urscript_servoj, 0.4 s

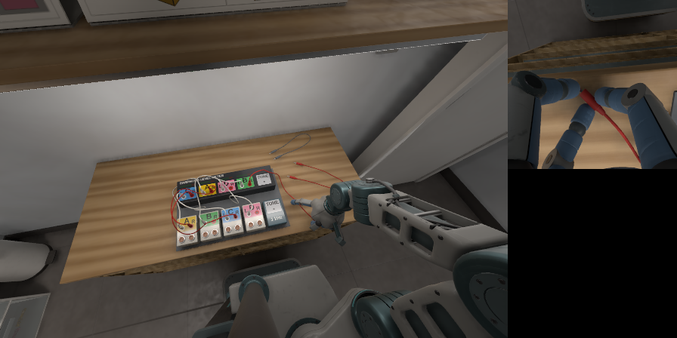R joints -23 -64 10 137 0 34 -41, 226 335 26, 0 0 -100, -62 78 0, 120, tips 0 -32 157, 17 0 160, 0 106 151, -9 0 158. Torso joints 520. Base. Head 78 60. Camera -46 229 696, 10 49 -87, 98 -21 0
servoj([-0.4080, -1.1125, 0.1663, 2.3824, -0.0009, 0.5929, -0.7235])
rq_move(65)
set_thumb([0.000, -0.032, 0.157])
set_index([0.017, 0.000, 0.160])
set_middle([0.000, 0.106, 0.151])
set_ring([-0.009, 0.000, 0.158])
set_torso([0.520])
set_base([0.000, 0.000, 0.0000])
set_head([1.3626, 1.0480])

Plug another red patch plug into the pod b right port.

servoj([-0.3787, -1.1522, 0.1491, 2.3581, -0.0002, 0.6352, -1.0613])
rq_move(64)
set_index([0.012, 0.000, 0.157])
set_ring([-0.002, 0.000, 0.154])
set_base([0.000, 0.000, -0.0004])
